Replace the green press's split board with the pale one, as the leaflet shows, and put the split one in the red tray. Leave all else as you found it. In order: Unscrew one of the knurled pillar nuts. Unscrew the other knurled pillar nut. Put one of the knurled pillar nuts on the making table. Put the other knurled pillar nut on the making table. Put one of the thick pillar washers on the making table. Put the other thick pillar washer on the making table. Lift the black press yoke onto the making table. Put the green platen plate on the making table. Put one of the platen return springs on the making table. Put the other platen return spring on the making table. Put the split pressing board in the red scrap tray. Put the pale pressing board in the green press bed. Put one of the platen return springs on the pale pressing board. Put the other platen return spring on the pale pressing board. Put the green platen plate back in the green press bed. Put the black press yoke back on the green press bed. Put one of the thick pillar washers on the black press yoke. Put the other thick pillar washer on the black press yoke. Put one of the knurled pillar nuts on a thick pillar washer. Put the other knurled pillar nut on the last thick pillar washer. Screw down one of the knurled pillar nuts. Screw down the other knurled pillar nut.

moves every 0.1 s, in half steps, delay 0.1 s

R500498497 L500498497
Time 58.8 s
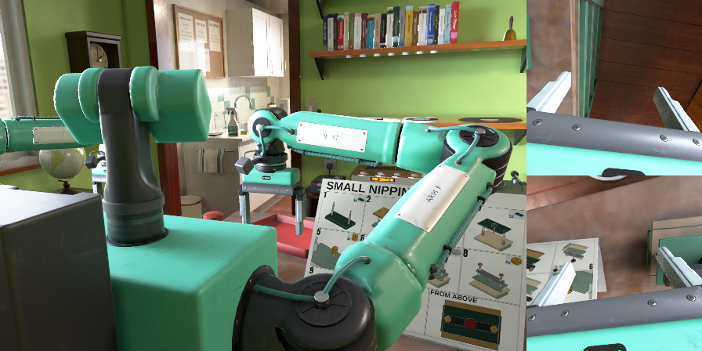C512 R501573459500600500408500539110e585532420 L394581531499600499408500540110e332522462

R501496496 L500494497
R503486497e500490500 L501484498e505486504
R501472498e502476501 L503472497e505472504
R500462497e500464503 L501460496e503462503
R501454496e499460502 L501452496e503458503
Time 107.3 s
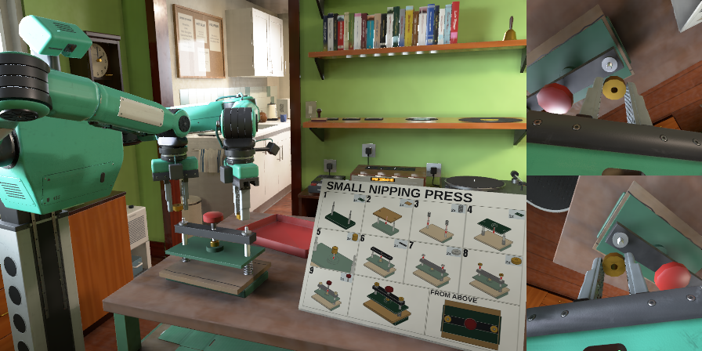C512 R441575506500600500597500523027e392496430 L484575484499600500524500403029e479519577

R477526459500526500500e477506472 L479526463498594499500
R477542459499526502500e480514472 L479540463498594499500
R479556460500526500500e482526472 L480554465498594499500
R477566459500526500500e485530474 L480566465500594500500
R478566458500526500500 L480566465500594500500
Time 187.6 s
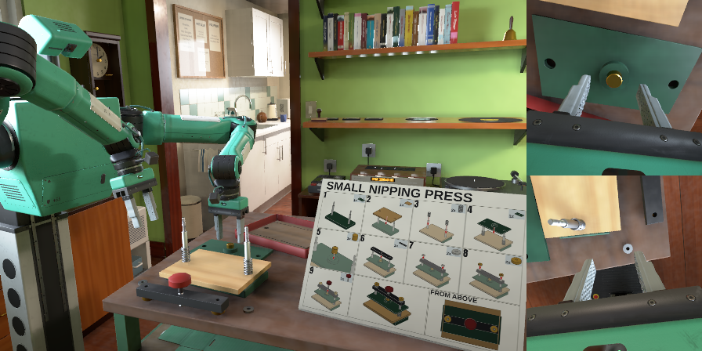C512 R423582502524597489461499408052e391485428 L471612544500600501412500547062e477539635

L498534499
L498524499
L497514500
hold
hold
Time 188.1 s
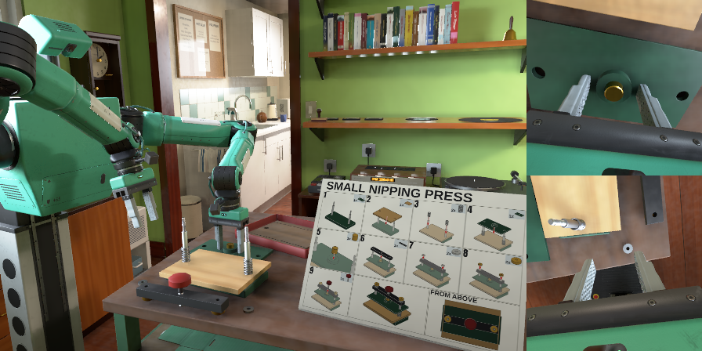C512 R423581502524597489461499408052e391485428 L471618544500600501412500547062e477543634

L497502500501500498472
hold
hold
L497502500500500500500
hold
hold
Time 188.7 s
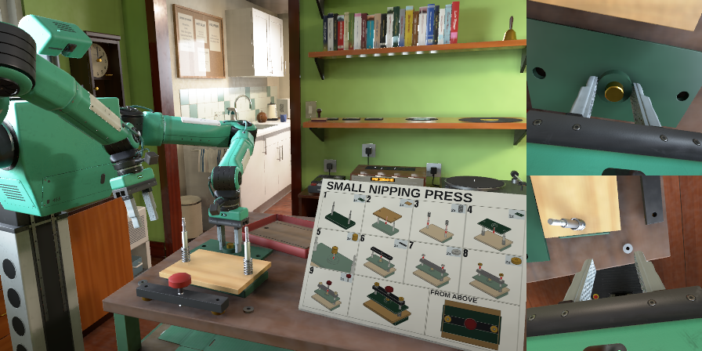C512 R423582502524597489461499408052e391485428 L471618544501600501412500547044e477543634

L497496500
L497486500
L497466500
L496444499
L497426495e504464498
L495408490
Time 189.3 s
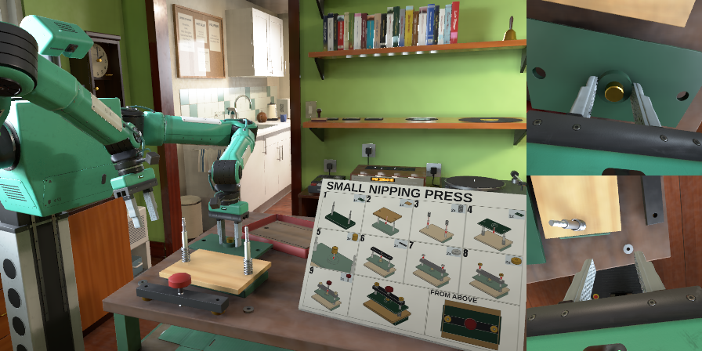C512 R423582503524597489461499408052e391485428 L471612545500600501412499547044e477541635

L496400483
L494404476
L493402468
L494398458
L492408445e517460441
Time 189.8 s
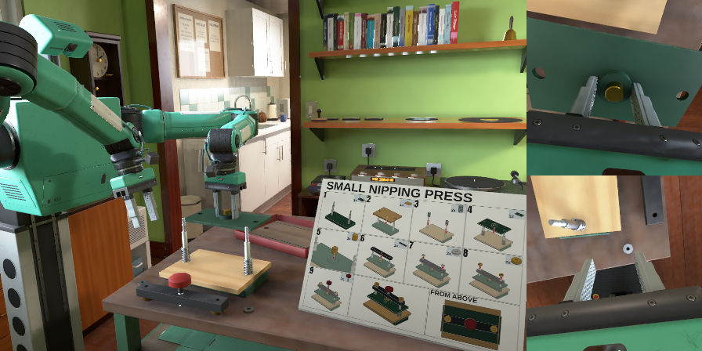C512 R423582502524597489461499408052e391485428 L470589539500600501412499547044e479531631

L489424433e518462431
Re500500500 L487448420498498499500e518476415
L486466409e516486405
L484480402e513490400
L485490405e507498403
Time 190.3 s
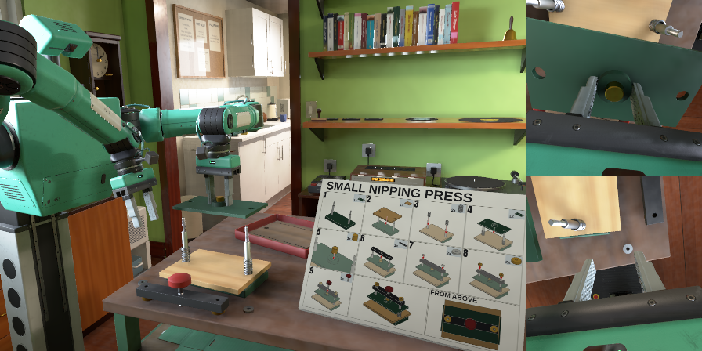C512 R423582502524597489461499408052e390484428 L468576518500600501411500546044e483523611

L487492417e501498413
L489496440e498502438
L492496464498498499500e499502465
L496492483e498498477
L497494497500500500500e499500492
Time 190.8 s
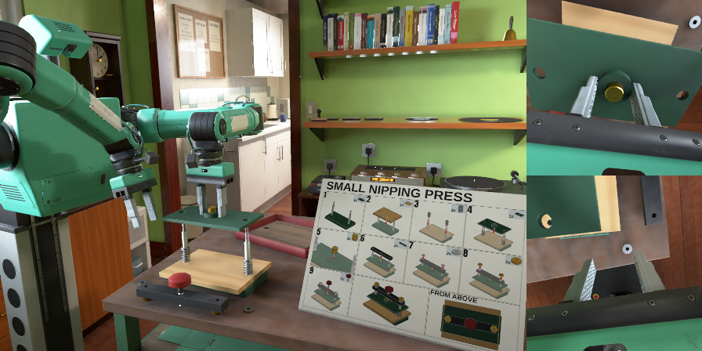C512 R423581502524597489461499408052e390484428 L466578500500600501411500545044e484524591

Le500500497
hold
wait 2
R496498502
L497486503
hold
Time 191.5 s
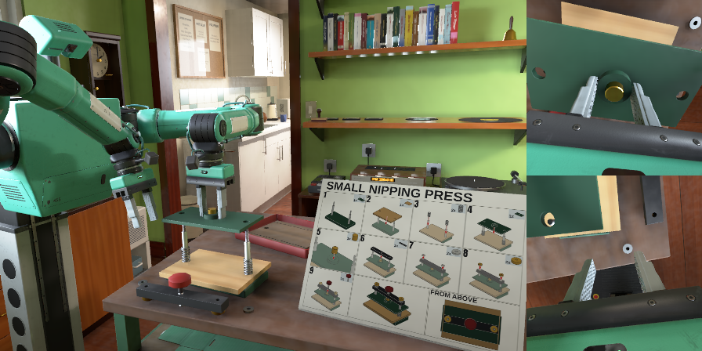C512 R423582502524597489461499408052e391485428 L466578500500600501411500545044e484524590

L496486502
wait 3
L496490502
L497492503
L497500503
L496508502
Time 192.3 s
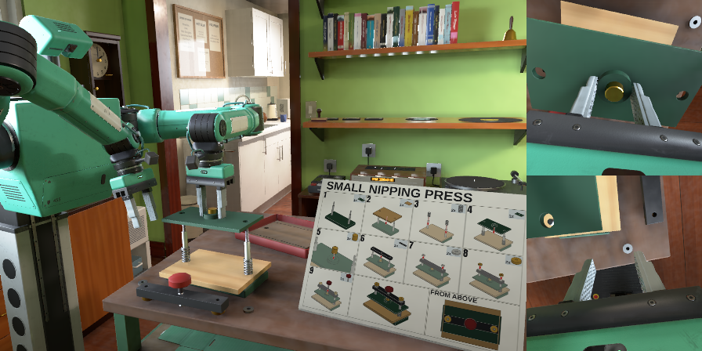C512 R423582502524597489461499408052e391485428 L466578500500600501411500545044e484524591

L496510502
L497504500
L497496500
hold
hold
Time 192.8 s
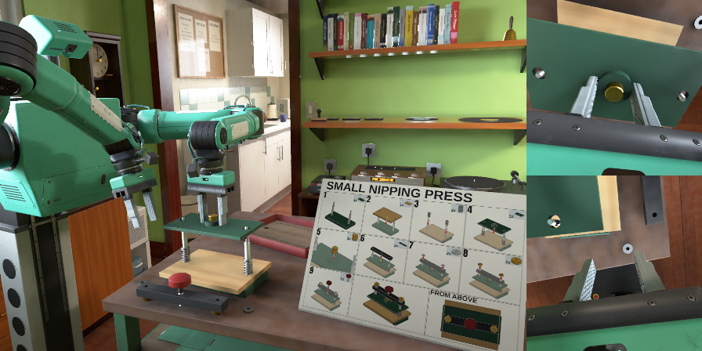C512 R423582502524597489461499408052e391485428 L466583500500600501411500545044e484527591

L496492502500502500500
L496498502
L497506503
L497512503
L497512503
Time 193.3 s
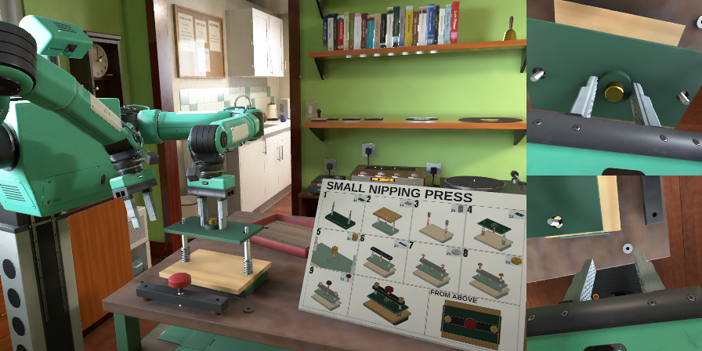C512 R423582502524597489461499408052e391485428 L466586501500600501411500546044e484528591

L496512502
L496514502
L496520502
L497526500e500512497
L497528500e498516493
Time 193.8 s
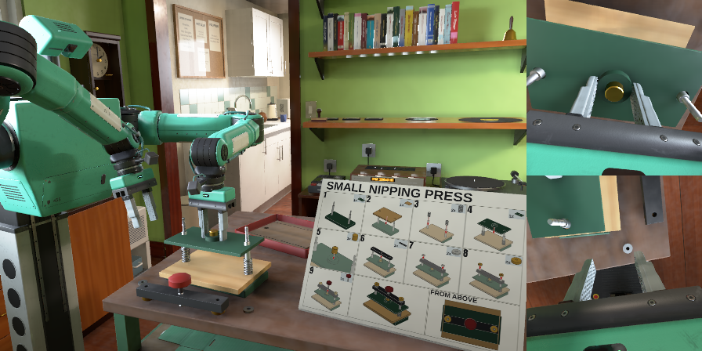C512 R423582502524597489461499408052e391485428 L466594501500600501411500546044e484532591

L497518500e498514493
L496506502e500506500
L496498502e500504497
Le500498497
hold
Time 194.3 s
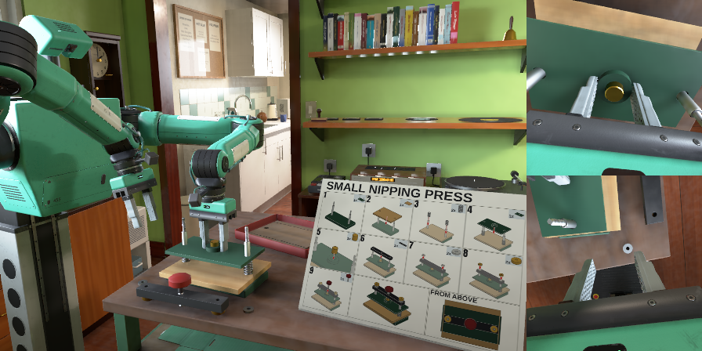C512 R423581502524597489461499408052e391485428 L466600501500600501411500546044e484536591

hold
L497500500500502500516
hold
L496500502500500500500
hold
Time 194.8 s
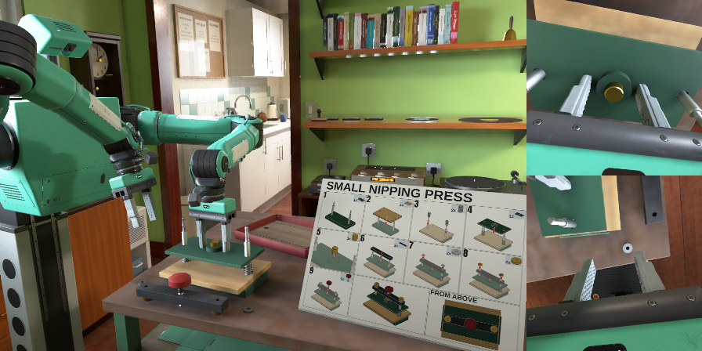C512 R422581502524597489461499408052e391484428 L466600501500600501412500547060e484535591

L499498502
L499488502
L497472500
R498498499 L497452497500502500500
R498498496 L499438492500510500500
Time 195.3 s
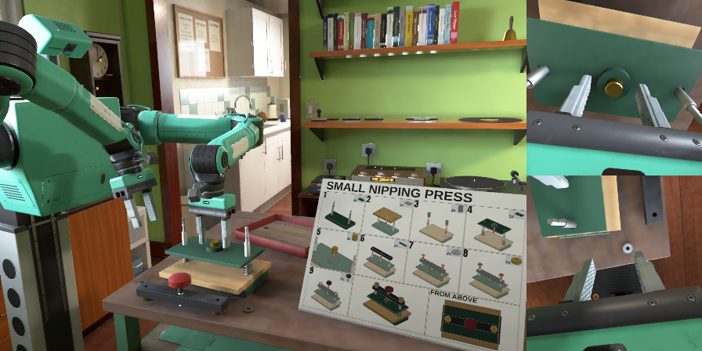C512 R423582502524597489461499408052e391485428 L466596501500600501412500547060e484534591

R497500485 L504446471496528502500
R501504472 L506464450493548505500
R504512459 L509488426492570509500
R503522450 L513508411491586513497
R503532447 L514524407493592515500
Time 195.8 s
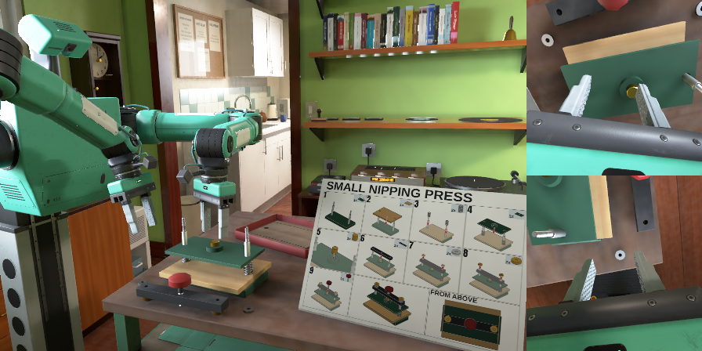C512 R424585494524597489461499408052e386488421 L468587485492600497448499585057e482532579

R503538447 L514530407494592516500
R502540449498500499500 L512532410497592516500
R502542452 L512534415500588516500
R501548462 L509544434500572513500
R501554474e504534490 L507552456501550508495
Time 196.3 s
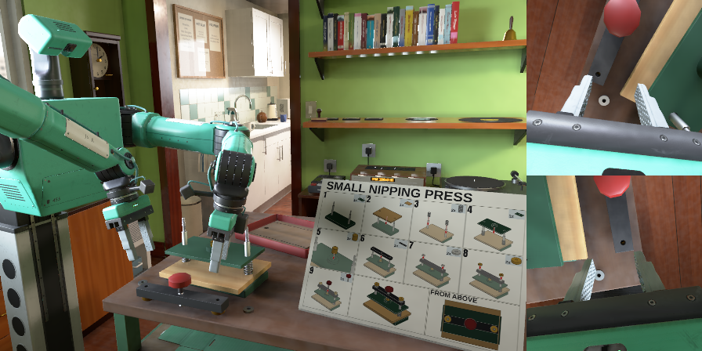C512 R425595481524596489461500408052e381495413 L472596463478597507521498598057e474538555

R502548489e510530495 L507548480500528503500
R501536498 L503538497500512500500
R499518502 L502520504
R497506503
L497498503
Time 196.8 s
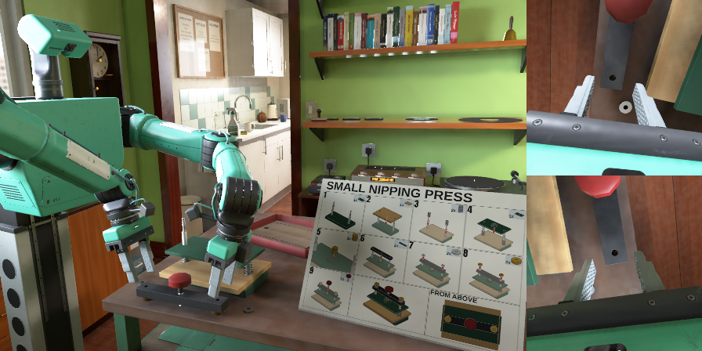C512 R425605478524596489461499408052e382502412 L473606458476596511539499592052e466543543

hold
hold
hold
R502496504 L502498504
hold
L500498506
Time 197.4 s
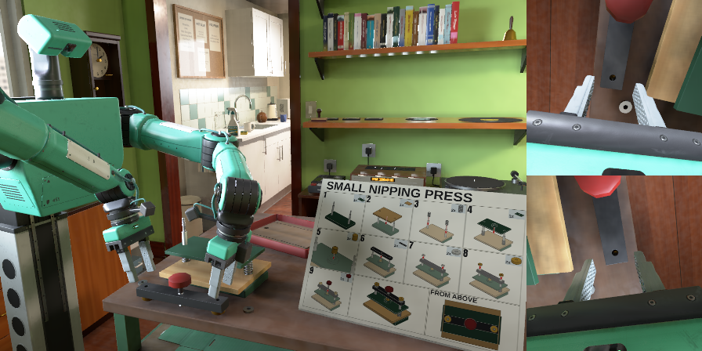C512 R426605478524596489461500408052e382502412 L473606458477597511539499592052e466543543

L499498504
hold
hold
R500510500 L496508502
R501522498 L493522502500498500500
R505534497500498500500 L492538503
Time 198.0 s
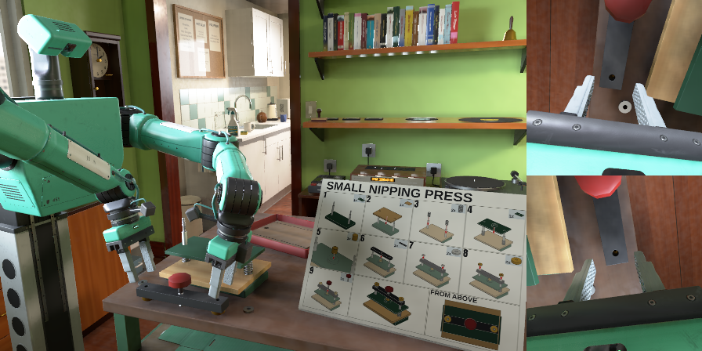C512 R426607478524596489461499408052e383504412 L473607458477597511539499592052e466544543

R510542495 L489544504
R508536497 L490536505
R503522500e502532494 L493524505
R502510501e498524493 L495508503498498499500
Re498508496 L496500502
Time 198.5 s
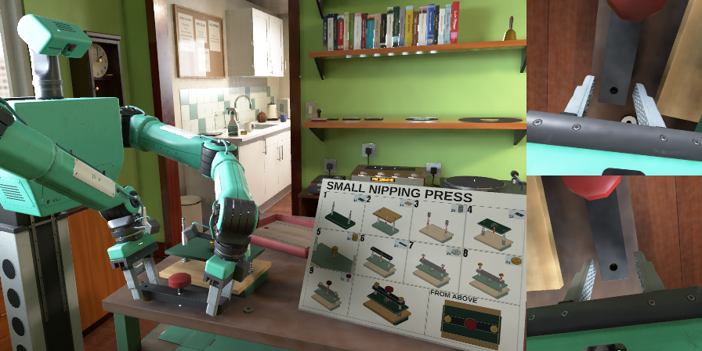C512 R428615477524596490462500408052e385511411 L472617459476596511538498592052e465549543

hold
R497498503500500500473 L499498504500500500473
L499498504
hold
hold
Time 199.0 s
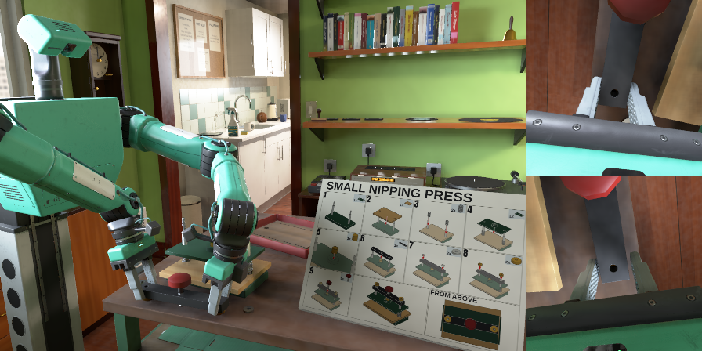C512 R428616477524596490462500408034e384512411 L471617459477597511538499593034e465549543

R499498502
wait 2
R499484502 L500484503
R499466502 L500466503
R500438506 L499436504
R502414513497502500500 L499412510500502500500
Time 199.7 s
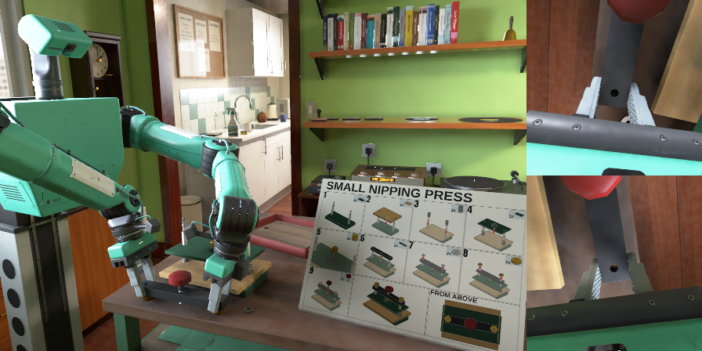C512 R428613476524597490462500407034e383509410 L471615459476597511537499593034e466548544

R506394526497504500500 L503394518500506500500
R514388539498506499500 L509388526500508500500
R522392551498508499500 L514392536501508498500
R527398560498508499500 L519400545501510498500
R531426569498506499500e535456554 L523426556500508500500
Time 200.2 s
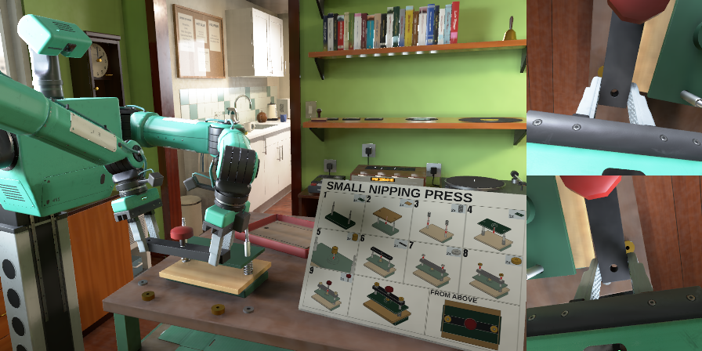C512 R431587484523597489457500410034e382493415 L473588463477597512543499590034e471534550

R529460570498504499500e547476559 L524460561
R524484558e542494547 L519484551503502500500
R515496537e529502530 L512496535503500500500
R504498517e517504517 L504498517
R499496504e506502505 L497496503
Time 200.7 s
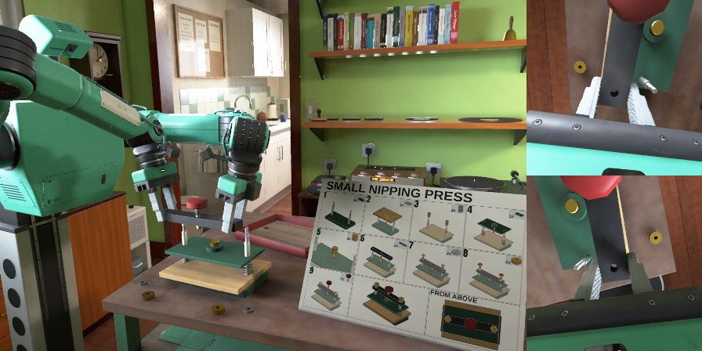C512 R438578499523597487453500412034e391486428 L480578477478597512547499588034e477529562

Re502502501
hold
R499494504 L497496503
R504496514 L504496514
R511498528 L511498528
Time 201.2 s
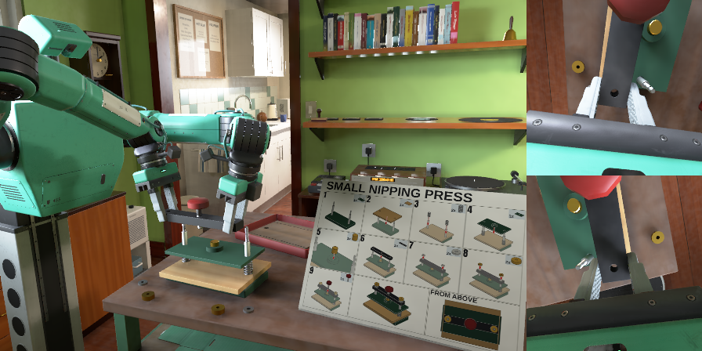C512 R438578500523597488453500412034e392487428 L480579477478597513547499588034e478530563

R520500544497496500500 L519498545500496500500
R524502555 L524500558
R520506547498496499500e534508540 L521504550502496501500
R511508530e522508527 L512508532
R502512513e514512512 L501512511
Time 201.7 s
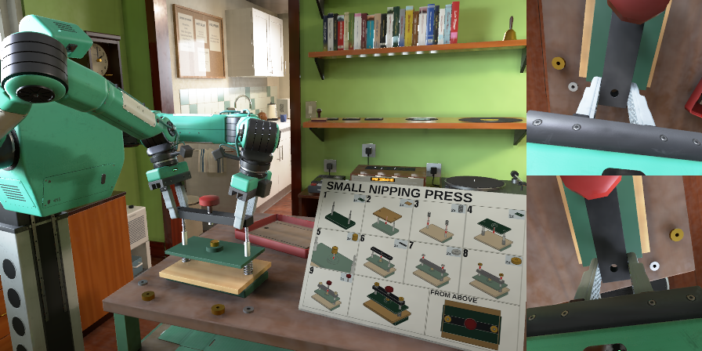C512 R444579510523596487454499411034e400488437 L486580489478597512546500589034e481531574

R497518500500498500500e510516506 L496518502
R497528497e512518505 L496528499
R497538500e515524505 L497536500
R497532500e513524503 L497530500
R497520500e509518502 L494520500
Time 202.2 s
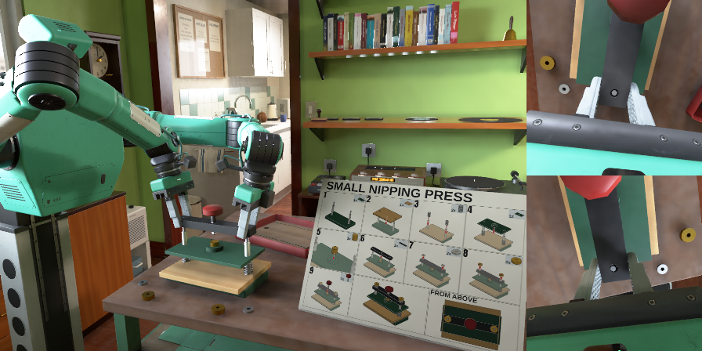C512 R444587512523596488455500411034e404492440 L486588490478597512545500589034e481535576

R494508500e504510501 L494506500
Re502504501
hold
R497498500
R497494500500500500500
hold
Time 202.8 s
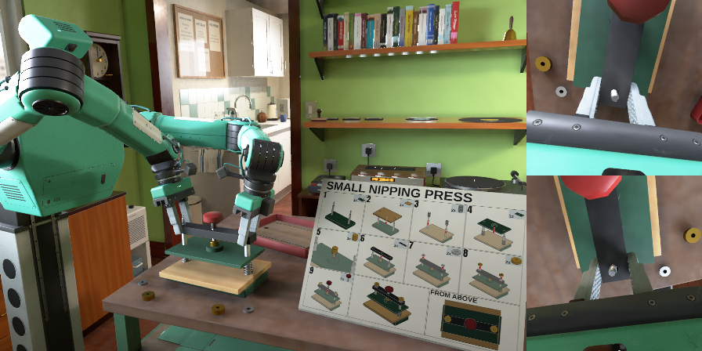C512 R444590512523597488455500411034e405494440 L486591490477597512545500589034e481536575

hold
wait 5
R497494500500500500518 L497496500501498498518
R497498500 L497498500
hold
L497500500500500500500
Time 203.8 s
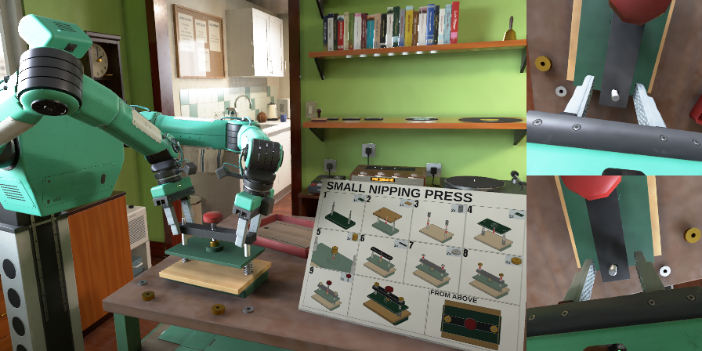C512 R444590512523597488455500411052e404494440 L486591490478597513545499589052e481536575

hold
R496494502 L500492500
R493484502498500499500 L501480498
R489466504 L505462497
R483444507 L510444495
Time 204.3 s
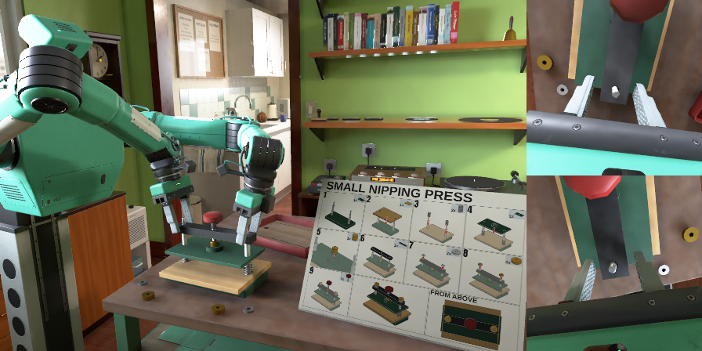C512 R444588512523596488455500411052e404493440 L487589490477597512545499589052e481535575

R479436506502506501500 L510436488500494500500
R475440502500516503500 L510438482500484497500
R470460492503536505500e483472498 L506458471498464493500
R463484481506558508500e485484493 L500484460496444489500
R457514473509574508500e490504484 L496516452498428487500
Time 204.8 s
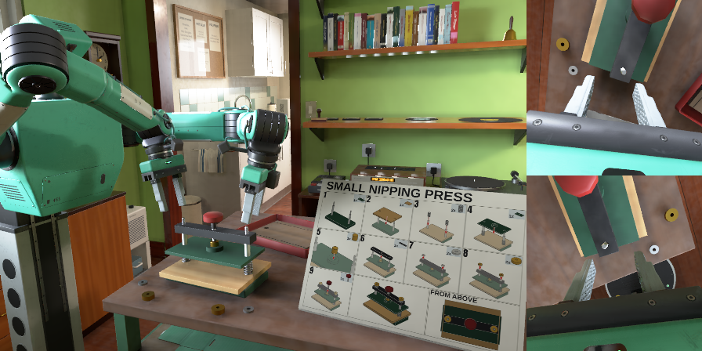C512 R437574512518597485437500422052e399484439 L490575484479597507526499597052e480528571

R455544469512584508496e495520475 L495544448499418486496
R454566468515590507500e498534469 L495566445502414483500
R454580468515590505492e499544465 L493578447503412484494
R455580469514588502500e493548459 L493582449505412485500
R458574472516586500500e487546457 L494576452506416487500
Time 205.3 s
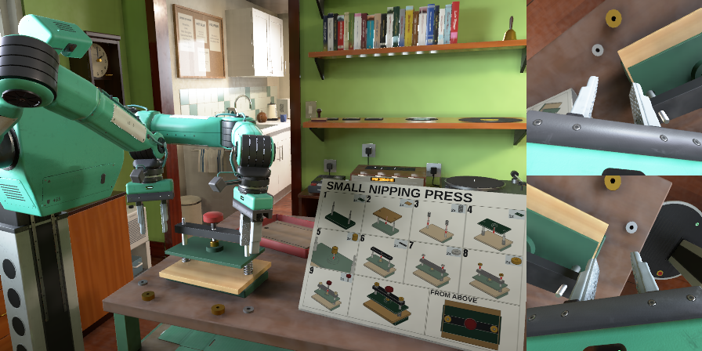C512 R424592502501600491400501501043e397492430 L489593469494600497441499581043e477534562

R464568477513574498500 L493570459506428490500
R472566484508556497495 L494566471507444492495
R484558491504536498500 L496558486504464495500
R493544496503518500500 L498544496503484497500
R497526500 L499526502
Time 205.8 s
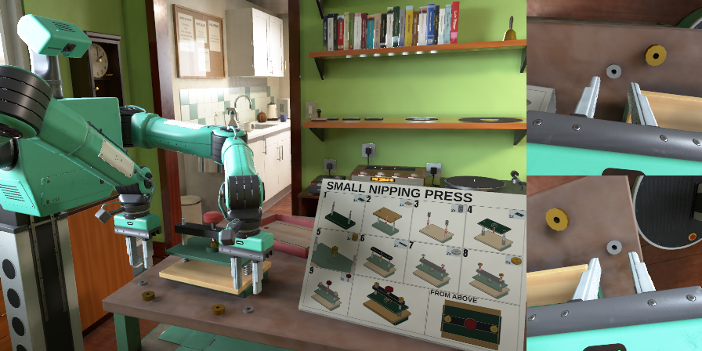C512 R418609498500600499411500546038e396502424 L488609461500600501412500547038e472541553

hold
hold
L499496502
hold
hold
hold
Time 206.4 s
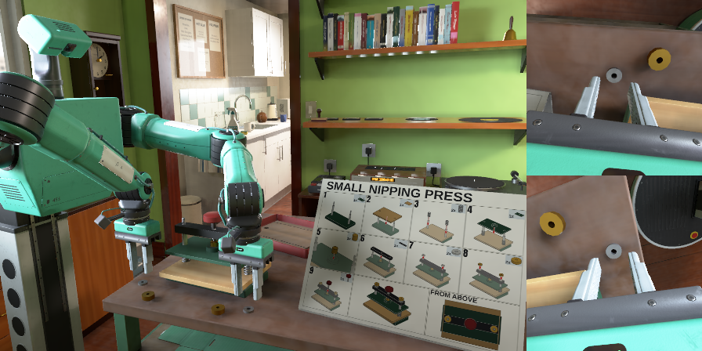C512 R418611498500600499412500547038e396505424 L488612461501600501412500547038e471542551

L497498500
hold
R497500500
hold
hold
R499508502 L500506503
